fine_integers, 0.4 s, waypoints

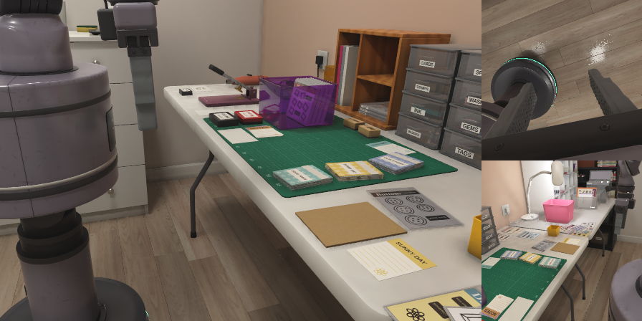R 205 -383 938, 5 4 -100, -11 -99 -5, 70. Camera 142 -926 1075, 33 87 -37, 94 -35 2
20476,-38303,93824,-30890,1721,-666,7000

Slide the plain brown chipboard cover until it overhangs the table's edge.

26214,-39560,91524,-29295,5444,-2328,3000
